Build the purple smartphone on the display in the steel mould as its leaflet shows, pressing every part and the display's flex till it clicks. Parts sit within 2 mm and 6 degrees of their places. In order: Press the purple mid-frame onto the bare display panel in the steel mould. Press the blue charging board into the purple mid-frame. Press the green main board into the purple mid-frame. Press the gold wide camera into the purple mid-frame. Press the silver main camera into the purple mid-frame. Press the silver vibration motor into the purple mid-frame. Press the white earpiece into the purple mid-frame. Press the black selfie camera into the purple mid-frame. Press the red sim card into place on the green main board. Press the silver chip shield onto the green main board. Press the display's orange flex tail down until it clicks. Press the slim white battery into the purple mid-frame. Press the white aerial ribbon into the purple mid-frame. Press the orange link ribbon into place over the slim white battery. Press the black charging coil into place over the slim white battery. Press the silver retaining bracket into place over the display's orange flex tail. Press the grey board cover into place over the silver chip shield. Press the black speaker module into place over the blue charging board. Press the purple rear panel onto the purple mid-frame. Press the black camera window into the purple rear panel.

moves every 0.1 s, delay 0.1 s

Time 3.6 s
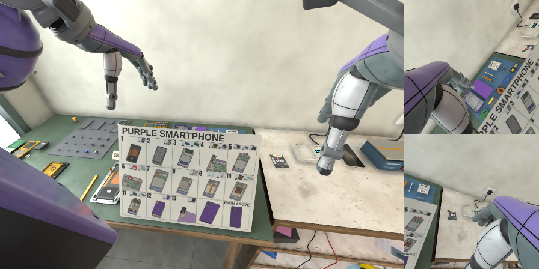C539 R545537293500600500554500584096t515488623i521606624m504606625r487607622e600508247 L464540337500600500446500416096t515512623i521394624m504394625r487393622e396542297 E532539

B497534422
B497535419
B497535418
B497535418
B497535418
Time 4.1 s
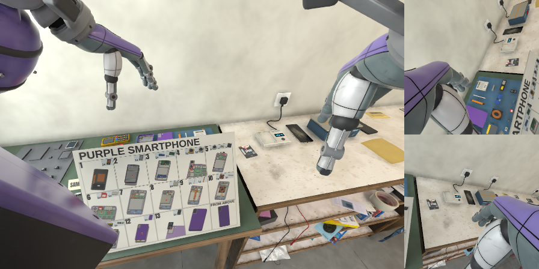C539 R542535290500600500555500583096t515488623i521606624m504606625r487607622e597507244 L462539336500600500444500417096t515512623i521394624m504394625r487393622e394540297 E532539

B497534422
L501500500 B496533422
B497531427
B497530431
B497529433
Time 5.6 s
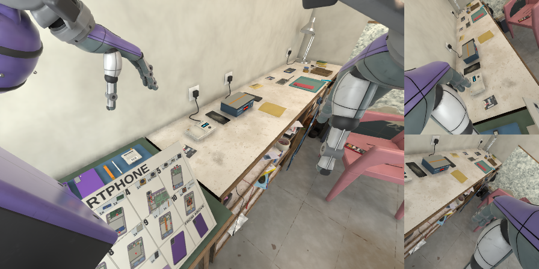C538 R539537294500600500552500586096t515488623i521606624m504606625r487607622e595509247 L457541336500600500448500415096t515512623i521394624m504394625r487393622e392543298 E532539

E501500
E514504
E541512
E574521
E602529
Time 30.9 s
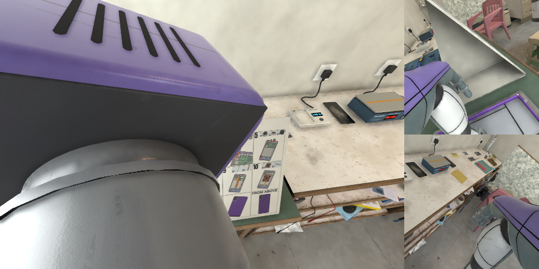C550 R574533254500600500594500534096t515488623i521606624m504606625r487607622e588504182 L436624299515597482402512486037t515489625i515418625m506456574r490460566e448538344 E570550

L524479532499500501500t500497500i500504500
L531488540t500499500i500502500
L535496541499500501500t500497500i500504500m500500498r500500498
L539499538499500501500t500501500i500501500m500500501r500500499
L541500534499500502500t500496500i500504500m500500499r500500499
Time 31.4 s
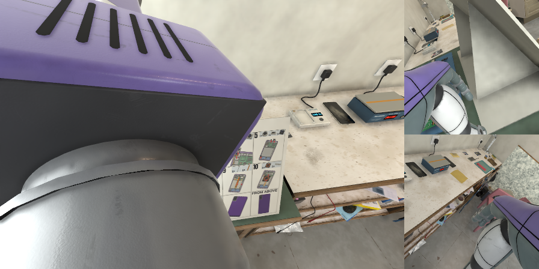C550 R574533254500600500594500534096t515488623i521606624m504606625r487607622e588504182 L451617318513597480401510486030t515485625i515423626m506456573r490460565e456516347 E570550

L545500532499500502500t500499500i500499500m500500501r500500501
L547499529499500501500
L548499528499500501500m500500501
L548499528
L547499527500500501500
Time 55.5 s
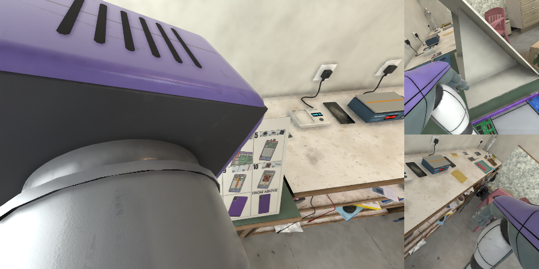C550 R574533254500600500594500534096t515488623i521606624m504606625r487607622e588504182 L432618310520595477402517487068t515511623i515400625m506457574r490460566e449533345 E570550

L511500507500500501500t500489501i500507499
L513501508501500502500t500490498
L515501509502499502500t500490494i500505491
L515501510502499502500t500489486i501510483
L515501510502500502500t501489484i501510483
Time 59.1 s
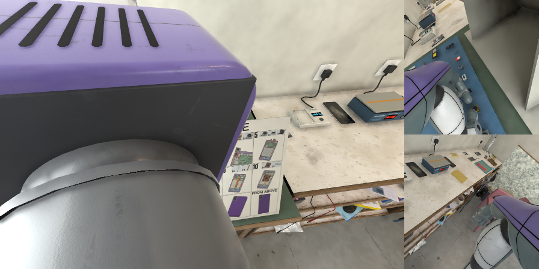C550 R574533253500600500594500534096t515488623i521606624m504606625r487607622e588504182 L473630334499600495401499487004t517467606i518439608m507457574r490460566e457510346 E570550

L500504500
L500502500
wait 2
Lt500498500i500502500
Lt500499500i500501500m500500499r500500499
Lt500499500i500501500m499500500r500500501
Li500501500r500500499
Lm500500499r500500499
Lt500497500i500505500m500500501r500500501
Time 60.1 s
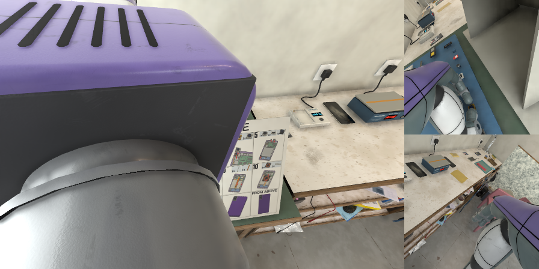C550 R574533253500600500594500534096t515488623i521606624m504606625r487607622e588504182 L473632334499600495401499487002t518466606i518440608m506457574r490460566e457512346 E570550

Lt500496500r500500501
Li501505500
Lt500500499i500501499
L500501500m500499498r500500498
Li500501498
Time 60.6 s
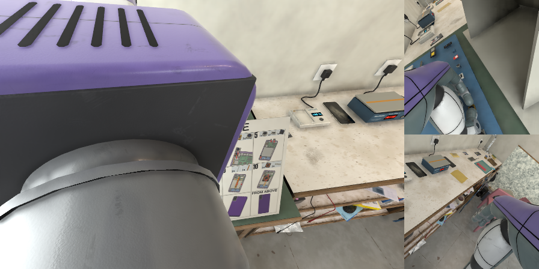C550 R574533253500600500594500534096t515488623i521606624m504606625r487607622e588504182 L473632334499600495401499487000t517465607i518443608m506457574r490460566e457512346 E570550

Lt500498499i500502499m500500497r500500497
hold
L500499500m500500498
L500498500
L500495500
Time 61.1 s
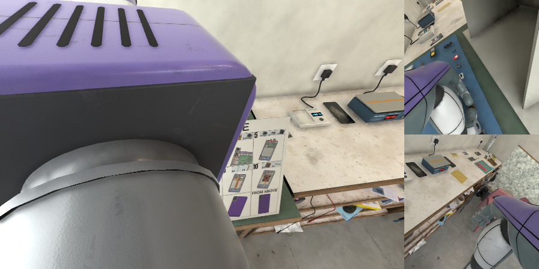C550 R574533253500600500594500534096t515488623i521606624m504606625r487607622e588504182 L473632334499600495401499487000t517465606i518443608m506456571r490460563e457512346 E570550

L500491500r500499499
L500489500
L500489500
L500492500
hold
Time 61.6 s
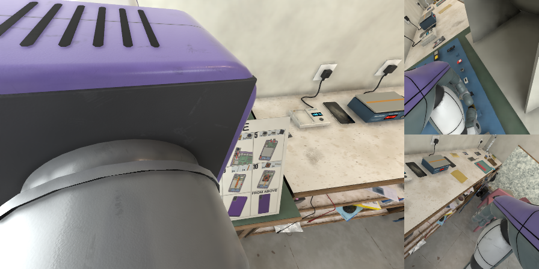C550 R574533253500600500594500534096t515488623i521606624m504606625r487607622e588504182 L473627334499600495401499487000t517465606i518443608m506456570r490459562e458507345 E570550

hold
hold
L495492498
L487485495500499501500
L473487488500499502500
L459492481499500503500
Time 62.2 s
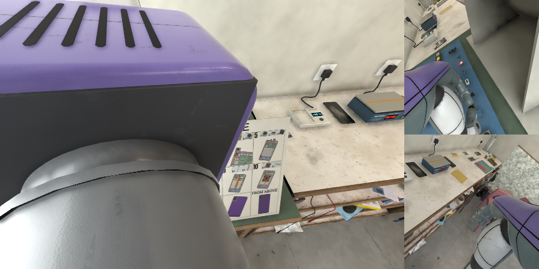C550 R574533253500600500594500534096t515488623i521606624m504606625r487607622e588504182 L470623333499600495401498486000t517465606i518443608m506456570r490459562e459504344 E570550

L453498478499500503500
L452500478500499504500
L451501478499499504500
L453501479499500504500
L452501478499500504500
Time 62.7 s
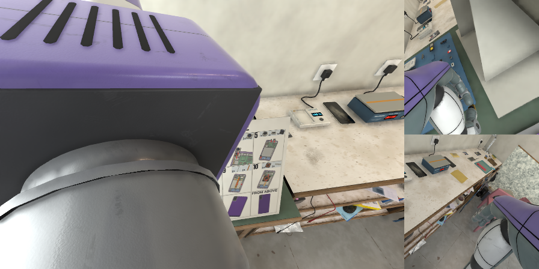C550 R574533253500600500594500534096t515488623i521606624m504606625r487607622e588504182 L446621322493600494401492485000t517465606i518443608m506456570r490459562e457510345 E570550

L453503478499500504500
L456510480499500504500
L463517483500499504500
L479518490500499503500
L493516496500500502500
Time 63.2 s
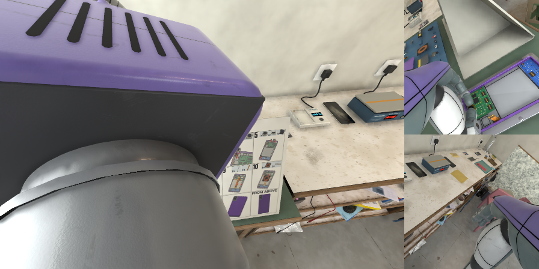C550 R574533253500600500594500534096t515488623i521606624m504606625r487607622e588504182 L421625311487599492402486484000t517465606i518443608m506456570r490459562e450530346 E570550

L500510500
hold
L500500500500500501500
L500500500
hold
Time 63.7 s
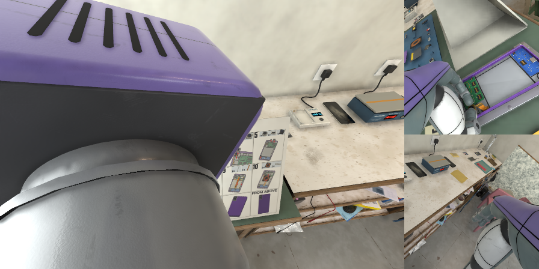C550 R574533253500600500594500534096t515488623i521606624m504606625r487607622e588504182 L419629310485598492403483484000t517465606i518443608m506456570r490459562e449534345 E570550

hold
L500501500500499500500
L500503500
L500504500
L500503500t501499500i500501500
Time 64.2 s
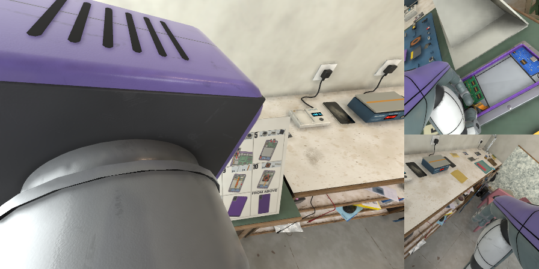C550 R574533253500600500594500534096t515488623i521606624m504606625r487607622e588504182 L419630310484598492403483483000t517465606i518443608m506456570r490459562e449534345 E570550

hold
Lt500501500i500499500
Lt500502500i500498500
Li500497500
Li500497500m500500501r500500501
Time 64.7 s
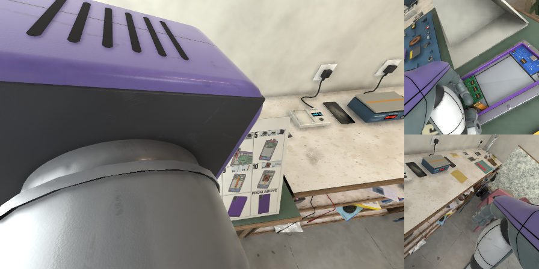C550 R574533253500600500594500534096t515488623i521606624m504606625r487607622e588504182 L419631310484598492403483483002t518466606i518442608m506456570r490459562e449535345 E570550

Lm500500502r500501503
hold
Lm500500502r500501503
Lm500500502
Lr500500501
hold
Lm500500501
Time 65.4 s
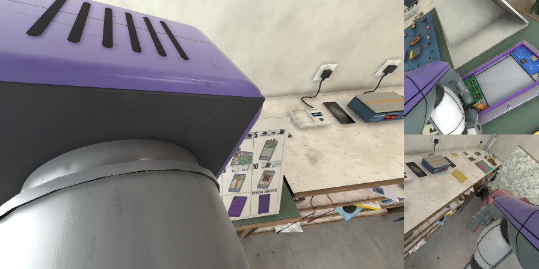C550 R574533253500600500594500534096t515488623i521606624m504606625r487607622e588504182 L419631310484598492403483483004t518467606i518439608m506456574r490460566e449535345 E570550

L500500500500500499500
L502498501500500496500
L503496501499501494500
L504498501499502493500
L506500501499502493500
L504502501499501495500
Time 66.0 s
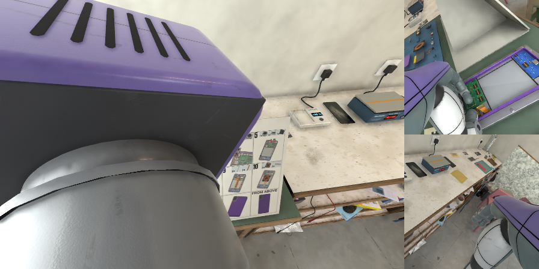C550 R574533253500600500594500534096t515488623i521606624m504606625r487607622e588504182 L421630310492599491402491485004t518467606i518439608m506456574r490460566e448536344 E570550

L501503500
L500502500
L500502500
hold
hold
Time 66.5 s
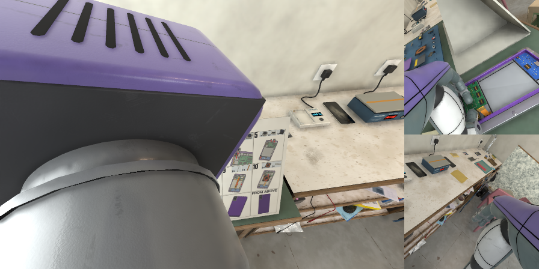C550 R574533253500600500594500534096t515488623i521606624m504606625r487607622e588504182 L422631310496599491401495486004t518467606i518439608m506456574r490460566e448538344 E570550

hold
hold
hold
hold
L502489501t500502500i499498499
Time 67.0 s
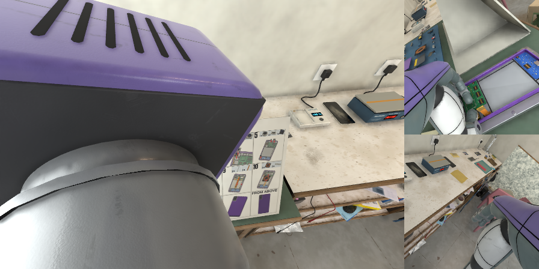C550 R574533253500600500594500534096t515488623i521606624m504606625r487607622e588504182 L422631310496599491401495486004t518467606i518439608m506456574r490460566e447538344 E570550

L506477503i499498500
L520476513501500499500
L536481522
L545489528501500499500
L547496529
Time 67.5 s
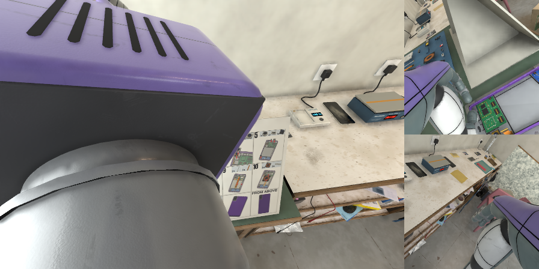C550 R574533253500600500594500534096t515488623i521606624m504606625r487607622e588504182 L431622316497600492401496486007t518469606i518438608m506456574r490460566e452524346 E570550

L547499529501500498500
L547501529
L544507527501500499500
L539514524501500499500
L523516515501500498500
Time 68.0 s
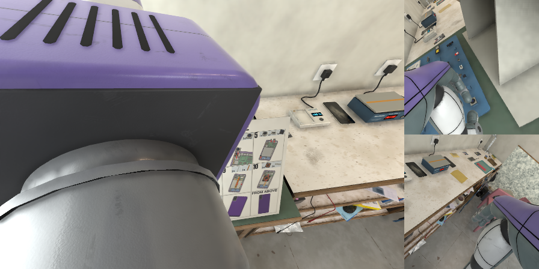C550 R574533253500600500594500534096t515488623i521606624m504606625r487607622e588504182 L456623332498600494401497486007t518469606i518438608m506456574r490460566e458507345 E570550

L508515505
L501510501
hold
hold
hold
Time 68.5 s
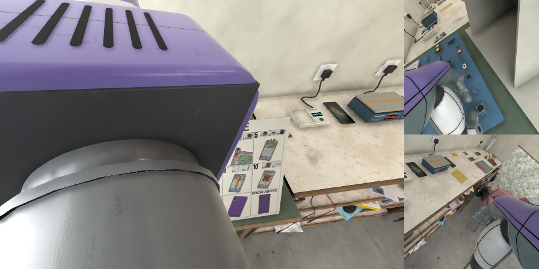C550 R574533253500600500594500534096t515488623i521606624m504606625r487607622e588504182 L463629335500600494401499486007t518469606i518438608m506456574r490460566e457511346 E570550

L500502495
L500505491
L500506493
L501506498
L501504500
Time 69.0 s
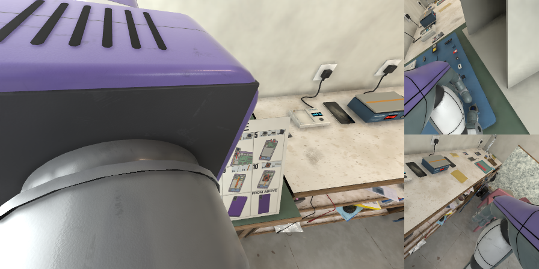C550 R574533253500600500594500534096t515488623i521606624m504606625r487607622e588504182 L463631333500600494401499486007t518469606i518438608m506456574r490460566e456513346 E570550

L500502500
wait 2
Lt500498500i500502500
Li500502499m500500499r500500499
Li500502500m500501500r500499500
Lt500496500i501505500m500500501r500500501
Lm500500501r500500501
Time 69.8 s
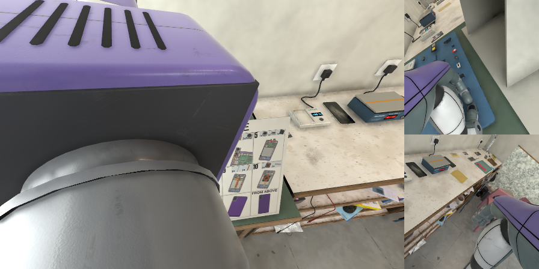C550 R574533253500600500594500534096t515488623i521606624m504606625r487607622e588504182 L463632333500600494401499486004t518467606i518439608m506457574r490460566e456514346 E570550

Li501505500
L500501500t500500499i500502499m500500499r500500499
L500501500m500500498r500500498
Lm500500497r500500497
Lt500498499i500502499m500500497
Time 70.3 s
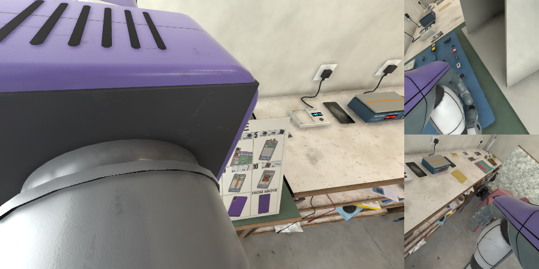C550 R574533253500600500594500534096t515488623i521606624m504606625r487607622e588504182 L463632333500600494401499486002t517467606i518442608m506457573r490460565e456514346 E570550

Lr500500498
L500499500
L500498500
L500495500
L500492500
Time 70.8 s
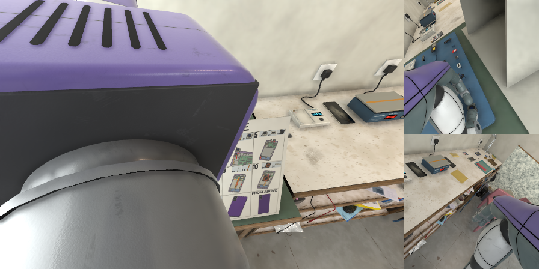C550 R574533253500600500594500534096t515488623i521606624m504606625r487607622e588504182 L463631333500600494401499486002t517467606i518442608m506457571r490460563e456514346 E570550

L500489500
L500488500
L500492500
hold
hold
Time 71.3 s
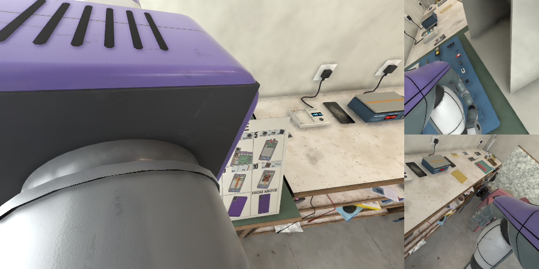C550 R574533253500600500594500534096t515488623i521606624m504606625r487607622e588504182 L463626333500600495401499486002t517467606i518442608m506457571r490460563e457509346 E570550

hold
L494492498500500501500e500492498
L486485494500500502500e500487496
L472488488500500503500
L460494482499500504500
L453497480499500504500
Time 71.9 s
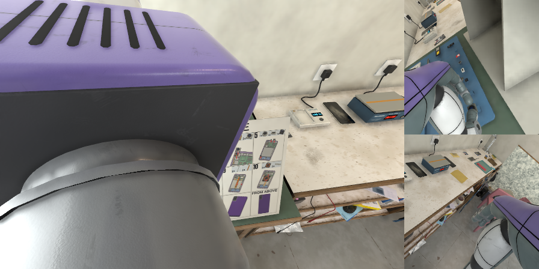C550 R574533253500600500594500534096t515488623i521606624m504606625r487607622e588504182 L456622330497600495401496486002t517467606i518442608m506457571r490460563e457506345 E570550

L451500479499499504500
L451501479500499504500
L452503480500500504500
L456510481499500504500
L463516483499500505500
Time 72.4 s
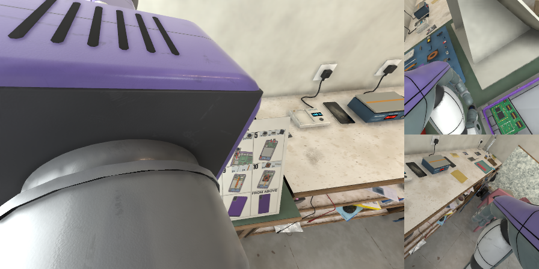C550 R574533253500600500594500534096t515488623i521606624m504606625r487607622e588504182 L430621319490599494402489485002t517467606i518442608m506457571r490460563e453519346 E570550

L478518490500500504500
L493516497500499503500
L499510500
hold
hold
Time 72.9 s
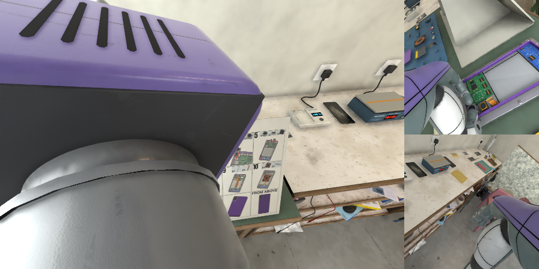C550 R574533253500600500594500534096t515488623i521606624m504606625r487607622e588504182 L419629314485599492403484484002t517467606i518442608m506457571r490460563e449532345 E570550

hold
L501502500500501500500
L501503500
L500503500
L500503500t500499499
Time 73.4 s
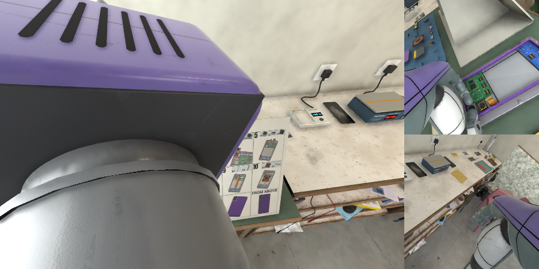C550 R574533253500600500594500534096t515488623i521606624m504606625r487607622e588504182 L419630314485599492402484485002t517467606i518442608m506457571r490460563e449532345 E570550

Lt500499500i500501500
Lt500501500i500499500
Lt500502500i500498500
Lt500503500i500497500
Lt500502500i499496500m500500501r500500501
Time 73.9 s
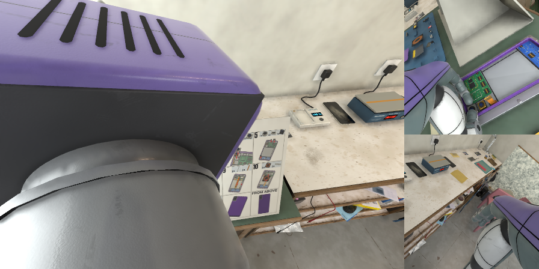C550 R574533253500600500594500534096t515488623i521606624m504606625r487607622e588504182 L419631314485599493402484485004t517468606i518441608m506457571r490460563e449533345 E570550

Lt501500500m500500502r500500502
Lt500499500r500500503
Li500500499m500500502
hold
hold
L502498501500500497500m500500501
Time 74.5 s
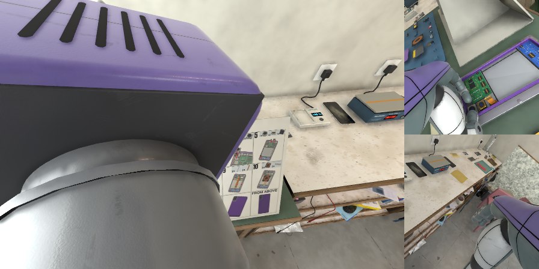C550 R574533253500600500594500534096t515488623i521606624m504606625r487607622e588504182 L419631314485599493402484485006t517468607i518438608m506457573r490460566e449533345 E570550

L504496501499500494500
L505498501498501493500
L506500500499501493500
L505502500499500495500
L502503500
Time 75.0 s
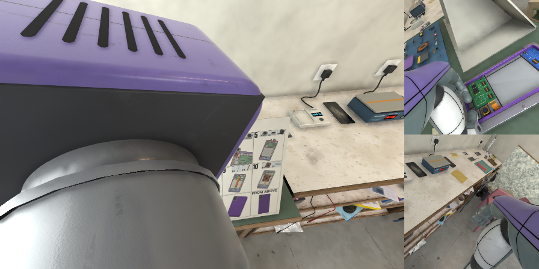C550 R574533253500600500594500534096t515488623i521606624m504606625r487607622e588504182 L422630314494599491401493486006t517468607i518438608m506457574r490460566e448535345 E570550

L500503500
L500502500
L500501500
hold
hold
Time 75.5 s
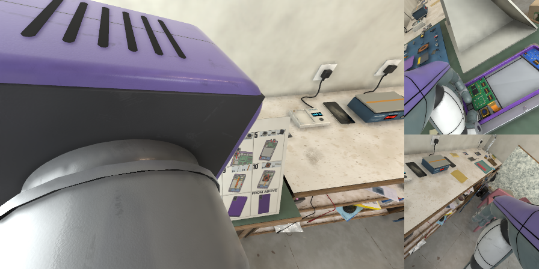C550 R574533253500600500594500534096t515488623i521606624m504606625r487607622e588504182 L422631314496599490401495486006t517468606i518438608m506457574r490460566e448536345 E570550

hold
hold
hold
L501490500t500499500i500501500
L505480502t500499499
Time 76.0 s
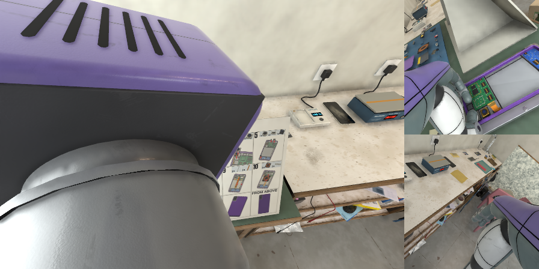C550 R574533253500600500594500534096t515488623i521606624m504606625r487607622e588504182 L422631314496599490401495486006t517468606i518438608m506457574r490460566e448536345 E570550

L519478507501500500500m500500498r500500498
L534481511t500499500i500501500m500499500r500500501
L543488514500500499500t500499500m500500499r500500499
L546495515i500501499m500500499r500500499
L546499515500500499500m500500498r500500498e513473499
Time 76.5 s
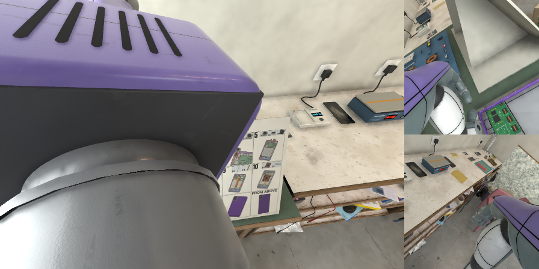C550 R574533253500600500594500534096t515488623i521606624m504606625r487607622e588504182 L435622319496600492401495486004t518467606i518439608m507457573r490460566e454518346 E570550

L547500516501500499500i500501500m500500501r500500501
L547499516501500499500t500500501i500500501
L547499515
L547500515501500499500
L547500515501500498500
